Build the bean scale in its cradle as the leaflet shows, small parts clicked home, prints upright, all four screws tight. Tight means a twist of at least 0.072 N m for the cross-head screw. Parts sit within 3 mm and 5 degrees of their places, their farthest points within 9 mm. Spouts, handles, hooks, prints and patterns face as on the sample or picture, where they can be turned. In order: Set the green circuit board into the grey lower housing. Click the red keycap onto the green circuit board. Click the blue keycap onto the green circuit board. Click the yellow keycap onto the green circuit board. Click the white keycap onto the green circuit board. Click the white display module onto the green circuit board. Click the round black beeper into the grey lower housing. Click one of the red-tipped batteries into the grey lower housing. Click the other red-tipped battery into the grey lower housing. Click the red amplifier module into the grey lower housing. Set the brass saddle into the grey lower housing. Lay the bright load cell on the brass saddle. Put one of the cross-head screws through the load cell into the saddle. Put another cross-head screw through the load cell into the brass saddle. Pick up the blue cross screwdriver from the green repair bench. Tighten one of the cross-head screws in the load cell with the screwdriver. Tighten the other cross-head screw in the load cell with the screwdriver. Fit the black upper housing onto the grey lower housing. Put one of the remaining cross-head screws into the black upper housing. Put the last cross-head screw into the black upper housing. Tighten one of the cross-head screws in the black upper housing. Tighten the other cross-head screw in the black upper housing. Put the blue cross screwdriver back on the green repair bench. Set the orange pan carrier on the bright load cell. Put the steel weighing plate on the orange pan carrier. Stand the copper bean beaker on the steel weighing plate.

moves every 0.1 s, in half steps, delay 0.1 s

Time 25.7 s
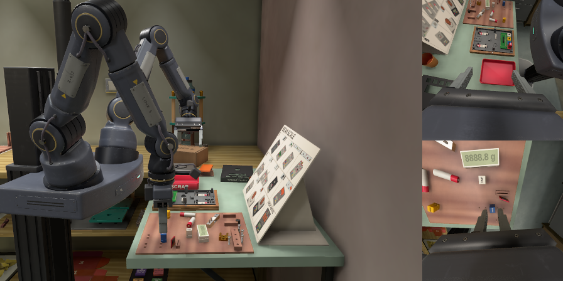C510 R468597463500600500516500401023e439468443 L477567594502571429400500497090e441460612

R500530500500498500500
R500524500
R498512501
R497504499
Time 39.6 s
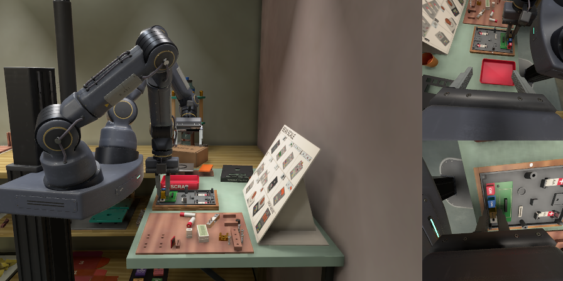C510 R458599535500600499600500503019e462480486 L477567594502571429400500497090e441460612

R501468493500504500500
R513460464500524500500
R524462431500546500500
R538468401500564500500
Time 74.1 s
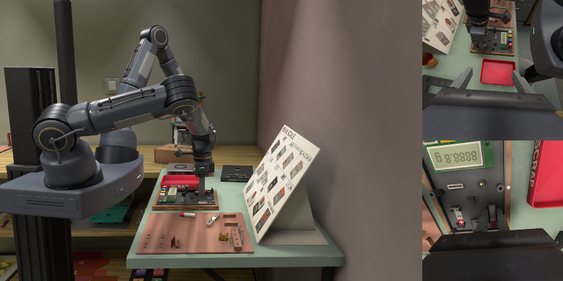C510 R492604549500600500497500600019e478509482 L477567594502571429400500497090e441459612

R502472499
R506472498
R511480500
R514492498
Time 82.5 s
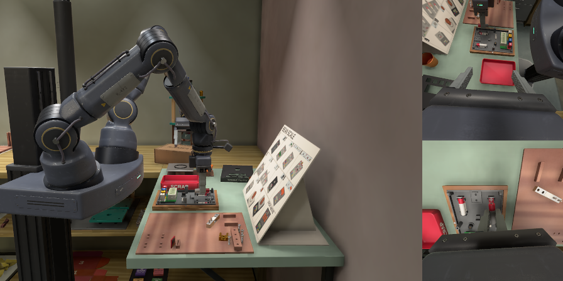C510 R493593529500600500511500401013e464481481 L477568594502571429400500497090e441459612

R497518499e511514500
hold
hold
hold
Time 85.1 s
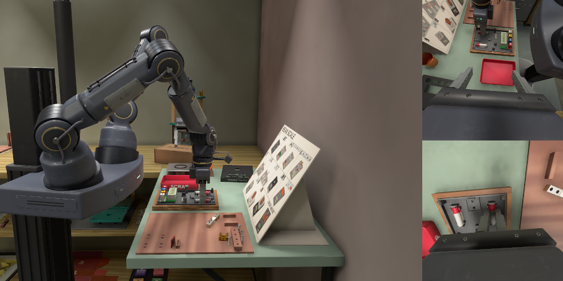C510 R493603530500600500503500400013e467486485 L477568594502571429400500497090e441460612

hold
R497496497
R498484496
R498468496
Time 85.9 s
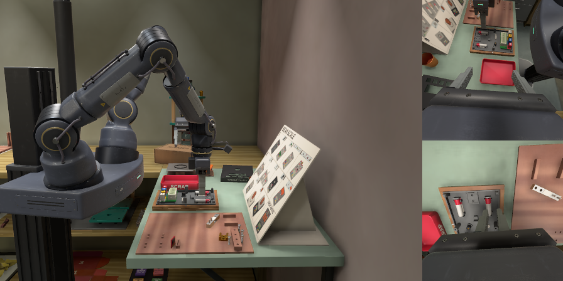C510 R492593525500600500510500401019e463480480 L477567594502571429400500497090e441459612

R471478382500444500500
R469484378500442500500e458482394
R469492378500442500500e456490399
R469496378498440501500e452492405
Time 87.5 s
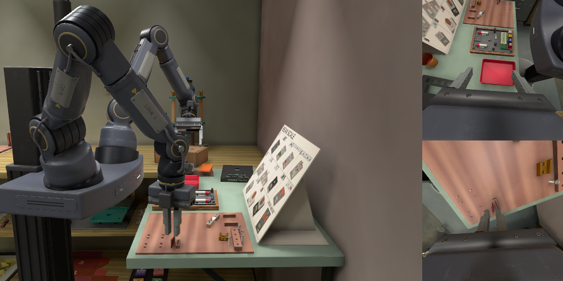C510 R475597456500600500595500470014e436476428 L477567594502571429400500497090e441459612

hold
R500512500
R500524500
R500530500
R498524501
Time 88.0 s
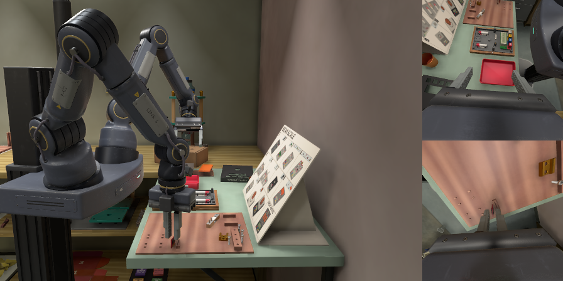C510 R475600456500600500595500470014e438478428 L477567594502571429400500497090e441459612

R498514501
R497504499
hold
R497498499500500500486
hold
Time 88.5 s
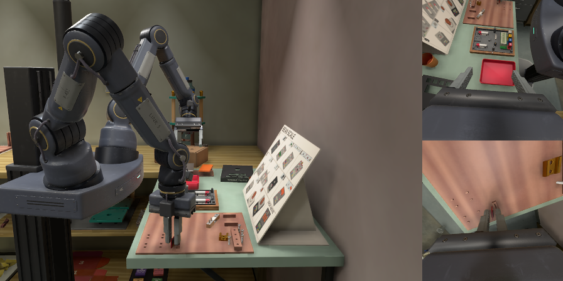C510 R475602456500600500595500470014e440480428 L477567594502571429400500497090e441459612

hold
hold
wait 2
R498486501
R498468501
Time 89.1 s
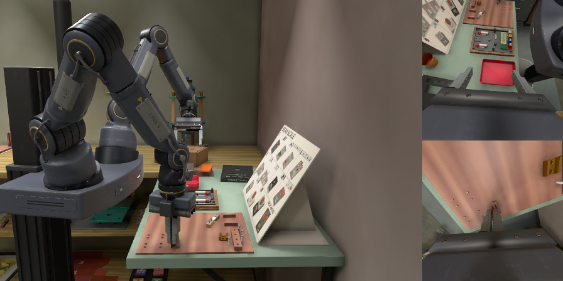C510 R475602456500600500595500470004e440480428 L477567594502571429400500497090e441459612

R498446505499498498500
R498434516e459468505
R499440548500494500500e479474516
R499458583501490502500
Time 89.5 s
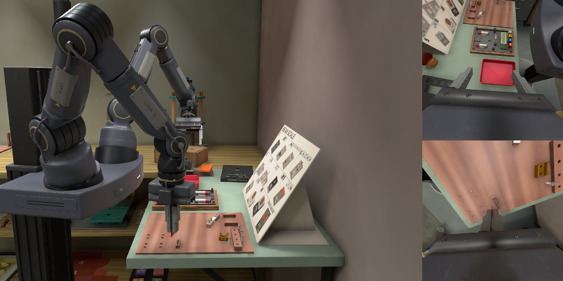C510 R475593458501600500596499471004e434474429 L477567594502571429400500497090e441459612

R498472610501486502500
R499480618500486500500
R498488621500486500500
R498492625502484499500
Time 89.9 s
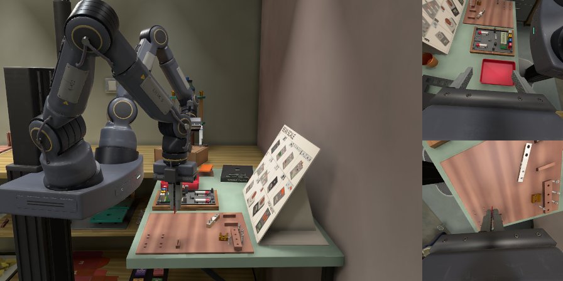C510 R475587474500600500598500478004e439471437 L477567594502571429400500497090e441460612

R499498623502484499500
R500502624502484499500
R498508621500486500500e566528576
R498512621500486500500
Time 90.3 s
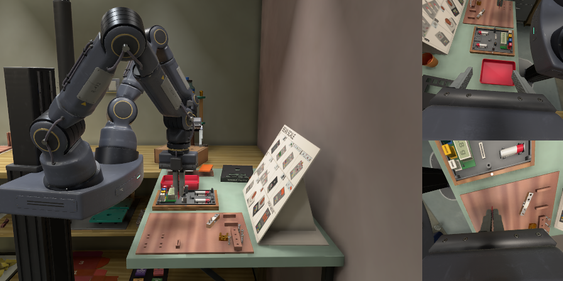C510 R476586503500600500600500490004e451474451 L477567594502571429400500497090e441460612

R499516614502486499500
R499522603502486499500
R497532573502490499500
R498542540
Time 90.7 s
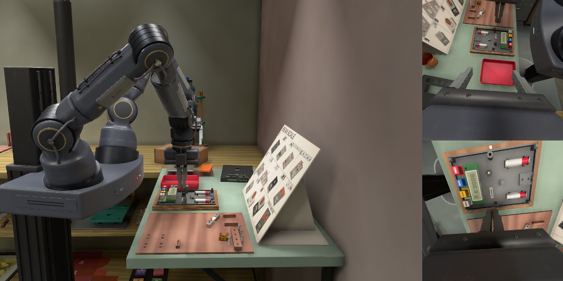C510 R476589527500600500600500500004e463480468 L477568594502571429400500497090e441459612

R498540516502498499500
R500530504
R499516498
hold
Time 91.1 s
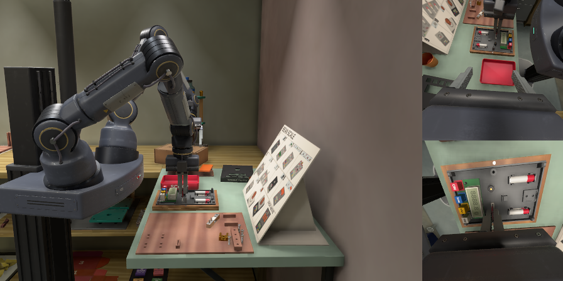C510 R476597533500600500600500503004e467485475 L477568594502571429400500497090e441459612

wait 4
R497498499
hold
hold
R497502499
R500508500
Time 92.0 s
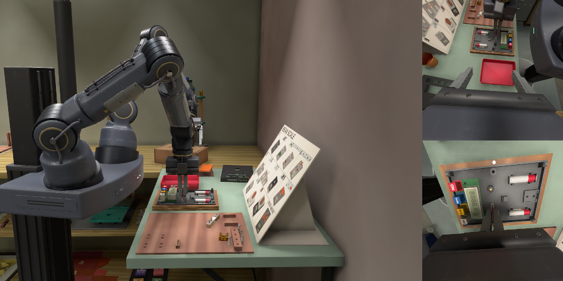C510 R476598533500600500600500503004e467486476 L477568594502571429400500497090e441459612

R500512500
R499514498
R497512499
R497514499
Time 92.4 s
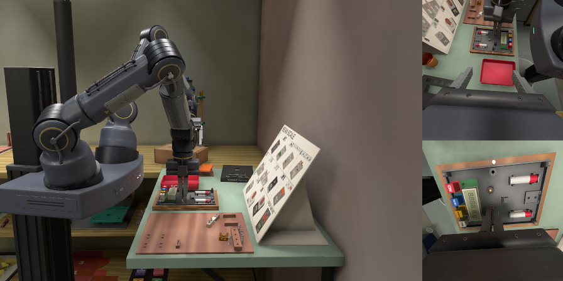C510 R476600533500600500600500503004e468487477 L477567594502571429400500497090e441459612

R497516499
R497516499
hold
hold
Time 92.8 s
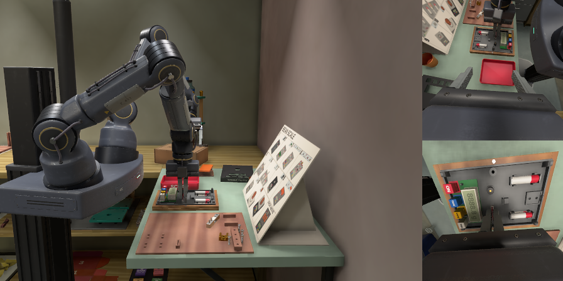C510 R476601533500600500600500503004e469488477 L477567594502571429400500497090e441459612

hold
R497506499
R497500499500500500510
R497498499500500500509
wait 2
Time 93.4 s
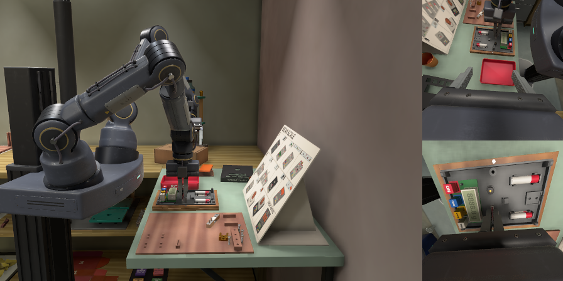C510 R476601533500600500600500503004e469488477 L477568594502571429400500497090e441460612

hold
hold
R499496498
R499486498
R500472496
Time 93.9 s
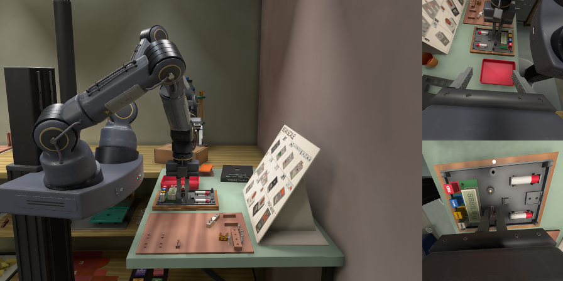C510 R476601533500600500600500503013e468487477 L477567594502571429400500497090e441459612

R506456480500502500500
R517448458e479476446
R532456429500504500500e478482424
R546470404500506500517
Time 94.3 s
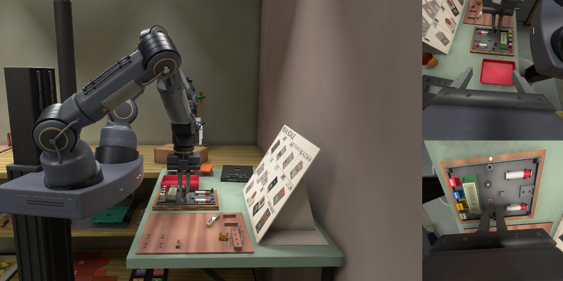C510 R478593529500600500600500502013e465483471 L477568594502571429400500497090e441459612

R550482393500506500500
R551488391500506500500
R551492391500506500500
R553496390500506500500
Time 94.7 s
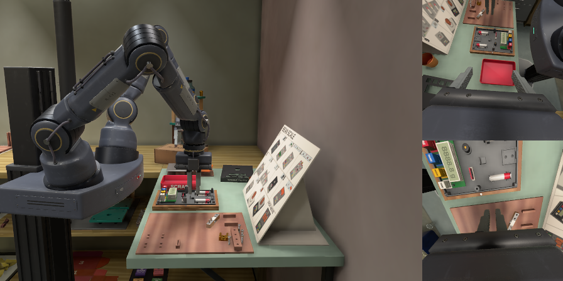C510 R488589509500600500600500498013e460481454 L477567594502571429400500497090e441459612

R554502387499506498500
R551508391499506498500
R551514391498506501500e488528446
R550518395498506501500
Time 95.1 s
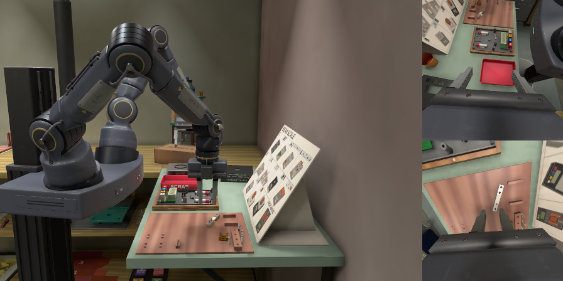C510 R499589486500600500600500494030e455483441 L477567594502571429400500497090e441459612

R542522410500506500500
R533524431
R516526462499502498500
R505524487
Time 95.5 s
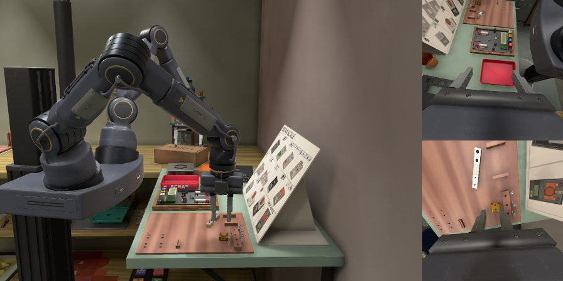C510 R507593469499600500599501490030e454489433 L477567594502571429400500497090e441460612

R497514499
hold
hold
hold
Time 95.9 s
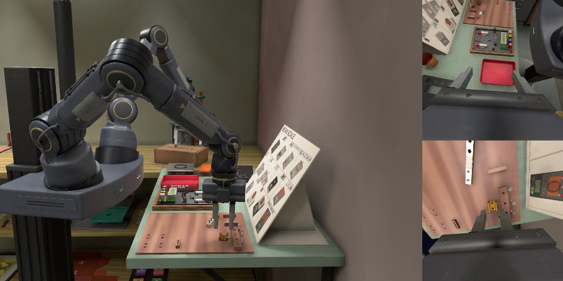C510 R508597466500600500599500490030e455491433 L477567594502571429400500497090e441460612

hold
R500508500
R500518500
R498526501
R498528501
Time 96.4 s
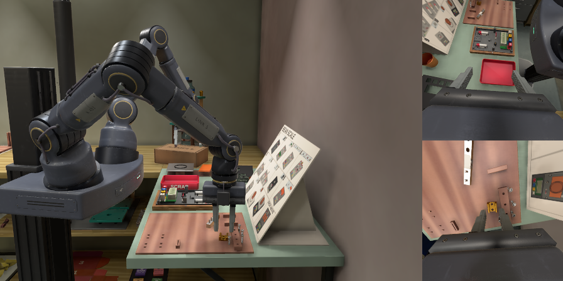C510 R509599466500600500599500490030e456492433 L477567594502571429400500497090e441460612

R498526501
R499518498
R497512499500500500480
hold
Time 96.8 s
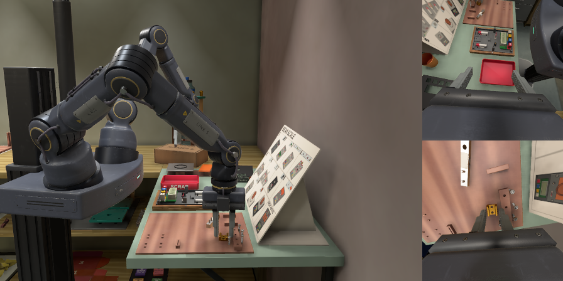C510 R509603466501600500599499490029e457494433 L477567594502571429400500497090e441459612

hold
hold
hold
hold
hold
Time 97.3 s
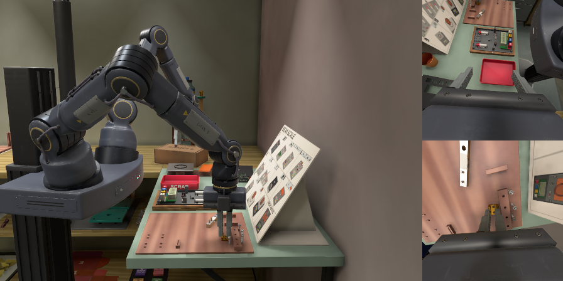C510 R509602466501600500599499490010e457494433 L477568594502571429400500497090e441460612

hold
R497500499500500500500
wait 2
R497500499
R497498499
hold
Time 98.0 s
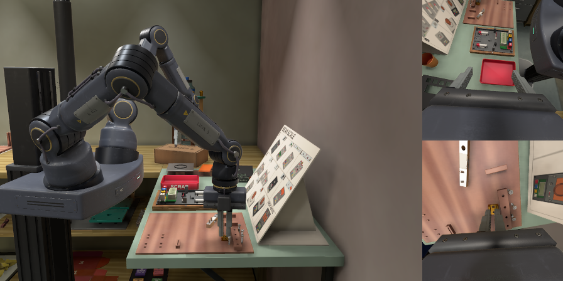C510 R509602466501600500599499490008e457494433 L477567594502571429400500497090e441460612

hold
hold
hold
R498498501500500500524
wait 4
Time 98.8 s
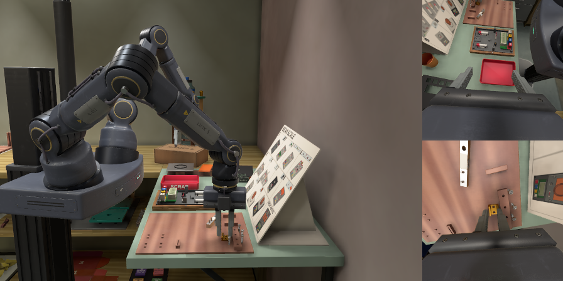C510 R509602466501600500599499490020e457494434 L477567594502571429400500497090e441460612

hold
R497496499
R495486498501500502500
R492470497
R495452498
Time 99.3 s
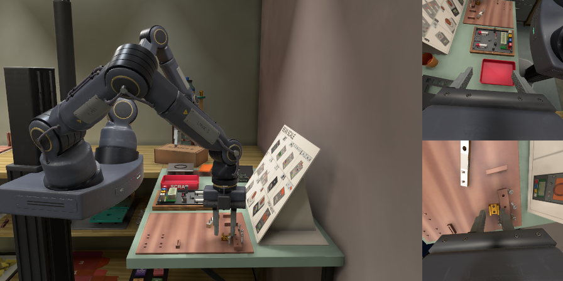C510 R509602466501600500599499490033e457494433 L477567594502571429400500497090e441460612

R496462500
R497494499
R497514499
R499512498
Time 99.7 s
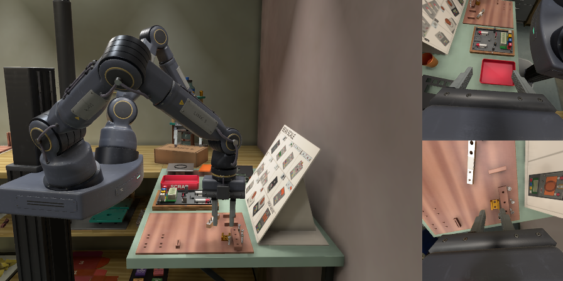C510 R508595466500600500599500490033e454490433 L477567594502571429400500497090e441460612

hold
hold
R497498499500500500497
hold
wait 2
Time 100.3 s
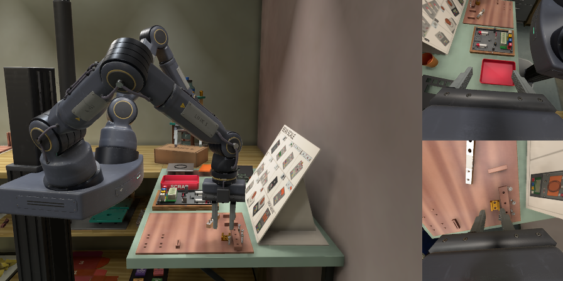C510 R508597466500600500599500490033e455491433 L477567594502571429400500497090e441460612

hold
hold
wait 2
R500500500500512500500
R500500500500526500500
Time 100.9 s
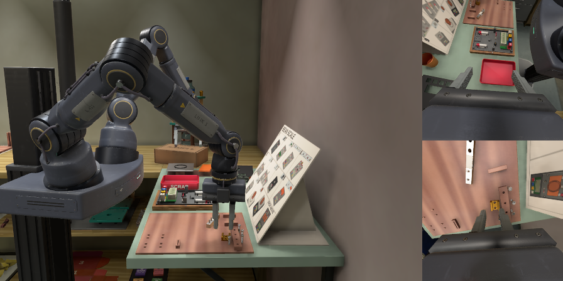C510 R508597466500600500599500490030e455491433 L477567594502571429400500497090e441460612

R498498501500548500500
R498498501499568498500
R498498501499584498500
R500498500500592500500e504488520
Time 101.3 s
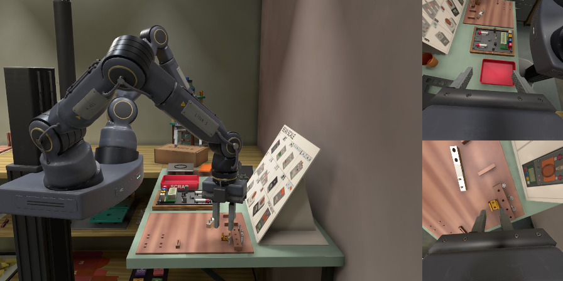C510 R508597466500600500591500459030e455489436 L477567594502571429400500497090e441460612

R500498500500594500500
R501498502500594500500
R501498502500594500500
R500498500500594500500
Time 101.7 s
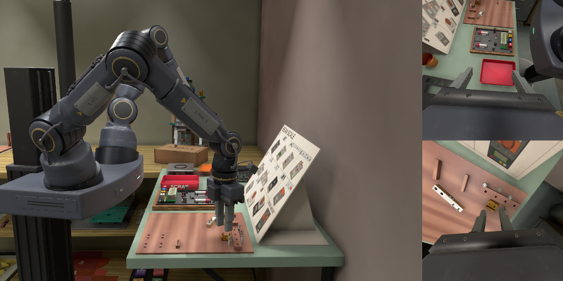C510 R509597466500600500547500412030e456486441 L477567594502571429400500497090e441460612

R500498500500594500500
R500498500500596500500
R500500500500594500500e505492522
R500500500499596498500
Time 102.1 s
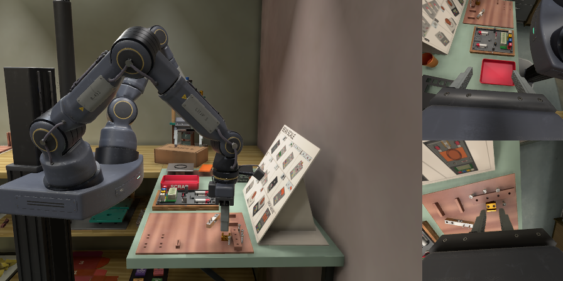C510 R509597466499600500482500402030e457483447 L477567594502571429400500497090e441460612

R500500500499596498500
R500498500500594500500
R501498502502594499500
R500498500502592499500
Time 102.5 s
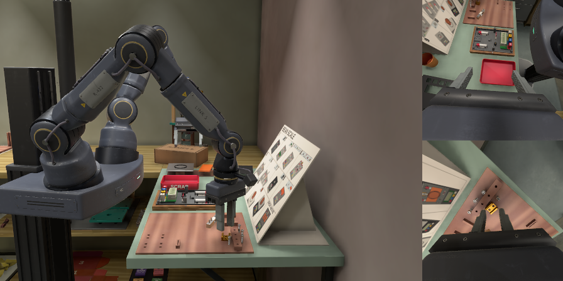C510 R510597467500600500424500435030e458481453 L477567594502571429400500497090e441460612

R500500500500588500500
R500500500500580500500
R498500501500560500500
R497498499500538500500
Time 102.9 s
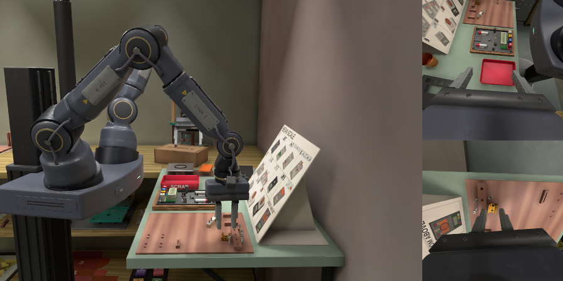C510 R510597467500600500400500492030e459479459 L477567594502571429400500497090e441460612

R497498499500518500500
hold
hold
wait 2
R498508501
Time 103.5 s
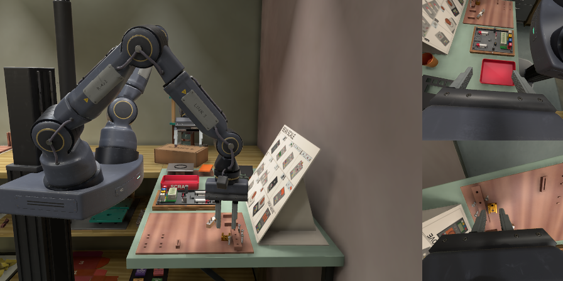C510 R510597467500600500400500510030e459478461 L477567594502571429400500497090e441460612

R499518503e509514496
R498528501e514520496
R497530499e515520500
R497524499e513516501
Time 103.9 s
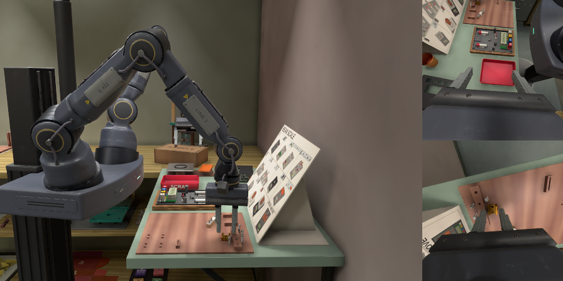C510 R510601467500600500400500509030e461481461 L477568594502571429400500497090e441460612

R499518498
R499514498500500500480
hold
hold
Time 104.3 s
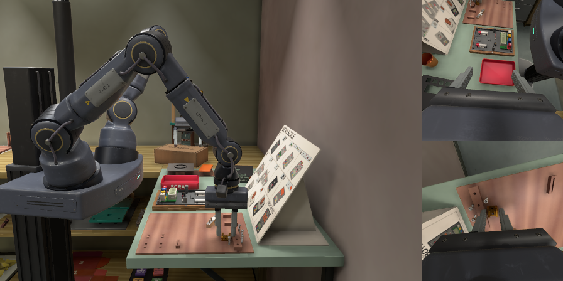C510 R510603467500600500400500509029e462482461 L477567594502571429400500497090e441460612

hold
hold
R493514499
hold
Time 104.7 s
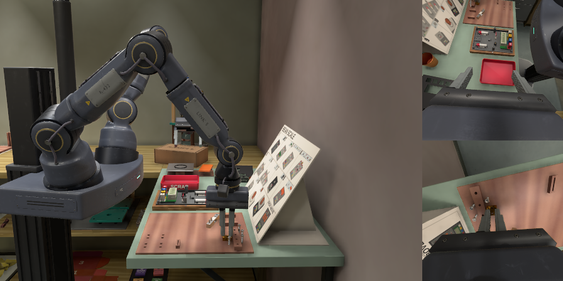C510 R511602467500600500400500509010e462482461 L477568594502571429400500497090e441460612

hold
R499500498500500500500
hold
hold
hold
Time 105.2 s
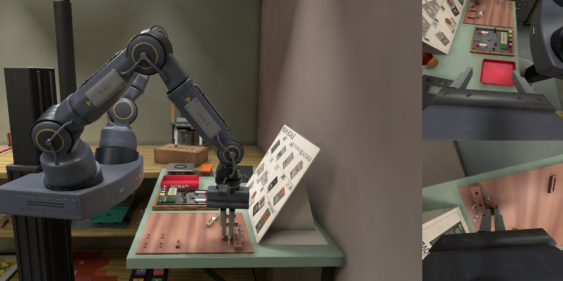C510 R511602467500600500400500509008e462482461 L477568594502571429400500497090e441460612

R497498499
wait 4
R497498499500500500525
hold
hold
hold
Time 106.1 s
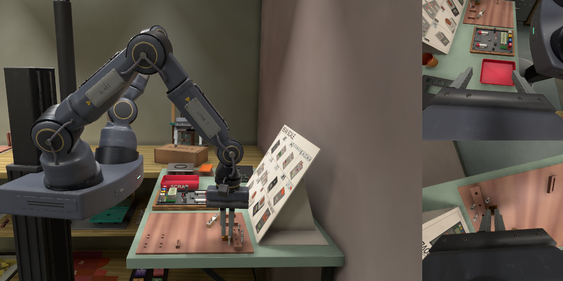C510 R511602467500600500400500509008e462482461 L477567594502571429400500497090e441460612

R500500500
hold
R496494500
R493486499
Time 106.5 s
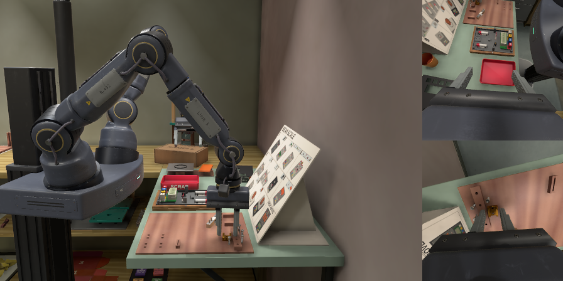C510 R511602467500600500400500509033e462482461 L477567594502571429400500497090e441460612

R493470499
R495454498
R497460497
R499492498
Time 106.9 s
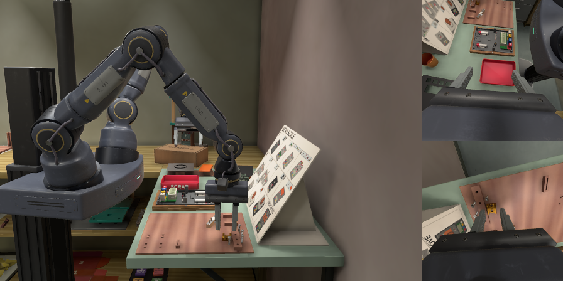C510 R510597467500600500400500509033e459478461 L477567594502571429400500497090e441460612

R497514499
R497512499
hold
hold
